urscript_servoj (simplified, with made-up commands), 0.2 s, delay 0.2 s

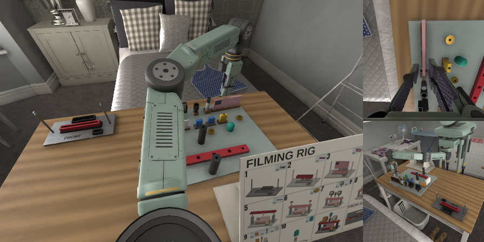R joints 1 107 93 58 73 97 28, 777 -334 129, -1 0 -100, -100 -5 1, 21. Torso joints 600. Base. Head -12 46. Camera 235 -16 531, 68 -14 -72, -20 -98 0
servoj([0.0244, 1.8731, 1.6254, 1.0090, 1.2818, 1.6911, 0.4800])
rq_move(210)
set_torso([0.600])
set_base([0.000, 0.000, 0.0000])
set_head([-0.2024, 0.7977])

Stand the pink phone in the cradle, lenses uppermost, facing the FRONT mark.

servoj([0.1114, 1.8439, 1.6488, 0.9281, 1.3057, 1.6723, 0.4804])
